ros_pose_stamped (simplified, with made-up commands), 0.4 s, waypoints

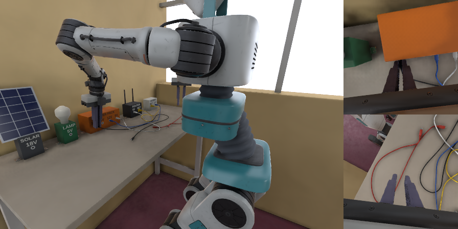R 343 -334 104, -6 16 -98, 94 35 0, 21. L 602 107 47, 17 0 -99, -1 -100 0, 9. Base. Camera -93 585 352, 46 -84 -30, -87 -48 2
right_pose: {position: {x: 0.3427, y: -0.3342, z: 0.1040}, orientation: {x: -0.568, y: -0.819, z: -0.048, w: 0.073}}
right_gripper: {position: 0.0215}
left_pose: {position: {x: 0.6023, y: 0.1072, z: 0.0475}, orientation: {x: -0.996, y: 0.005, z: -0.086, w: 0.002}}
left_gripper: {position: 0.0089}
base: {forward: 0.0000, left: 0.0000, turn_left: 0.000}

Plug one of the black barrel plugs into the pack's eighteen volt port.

right_pose: {position: {x: 0.3428, y: -0.3343, z: 0.1038}, orientation: {x: -0.568, y: -0.819, z: -0.048, w: 0.073}}
left_pose: {position: {x: 0.6141, y: 0.1071, z: 0.0476}, orientation: {x: -0.995, y: 0.005, z: -0.099, w: 0.002}}
left_gripper: {position: 0.0000}
